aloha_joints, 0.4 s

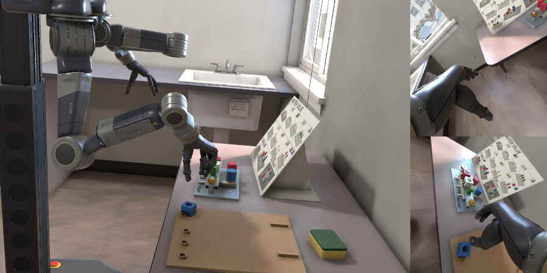R joints 68 18 -49 104 44 -91 -48, 432 -258 111, 1 0 -100, 75 66 1, 47, tips 15 16 125, 24 77 126, 6 78 126, -10 40 66, -21 39 60. L joints 16 83 99 123 -54 -114 -136, 244 438 205, 0 0 -100, -100 0 0, 96, tips 15 12 123, 21 -106 124, 4 -106 125, -13 -107 122, -28 -104 102. Torso joints 577. Base. Camera 305 -1387 556, 12 95 -28, 99 -10 8
[0.287, 1.452, 1.730, 2.143, -0.949, -1.989, -2.367, 1.00, 0.015, 0.012, 0.123, 0.021, -0.106, 0.124, 0.004, -0.106, 0.125, -0.013, -0.107, 0.122, -0.028, -0.104, 0.102, 1.187, 0.308, -0.863, 1.820, 0.777, -1.588, -0.834, 0.49, 0.015, 0.016, 0.125, 0.024, 0.077, 0.126, 0.006, 0.078, 0.126, -0.010, 0.040, 0.066, -0.021, 0.039, 0.060, 0.577, 0.000, 0.000, 0.000]

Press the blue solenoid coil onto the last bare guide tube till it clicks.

[0.288, 1.452, 1.730, 2.143, -0.949, -1.989, -2.367, 1.00, 0.015, 0.012, 0.123, 0.021, -0.106, 0.124, 0.004, -0.106, 0.125, -0.013, -0.107, 0.122, -0.028, -0.104, 0.102, 1.249, 0.389, -0.841, 1.628, 0.936, -1.679, -1.198, 0.48, 0.015, 0.016, 0.125, 0.024, 0.078, 0.126, 0.007, 0.077, 0.126, -0.010, 0.041, 0.066, -0.021, 0.039, 0.060, 0.577, 0.000, 0.000, 0.000]
